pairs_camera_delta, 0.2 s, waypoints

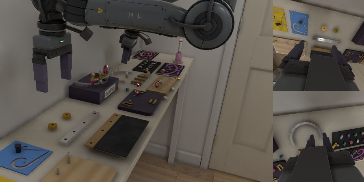R -52 -154 1267, -22 79 57, 29 -50 82, 30. L -215 -28 690, -8 92 38, 33 -34 88, 94. Base. Camera 1247, 8 -92 -38

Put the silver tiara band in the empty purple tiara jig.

R: position x=-4 y=+1 z=+15 rotation rx=-7.1 ry=-8.8 rz=-12.2 | L: position x=+0 y=+0 z=+0
